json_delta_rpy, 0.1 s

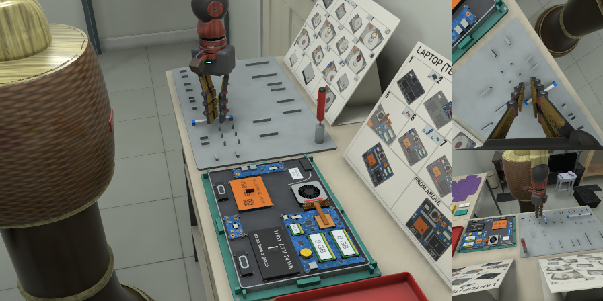R 446 83 909, 0 -1 -100, -87 49 0, 15. Camera 384 -1005 1539, 6 82 -56, 99 -10 -5

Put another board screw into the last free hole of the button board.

{"arm": {"position": {"x": 0.2, "y": 0.3, "z": -2.5}}}
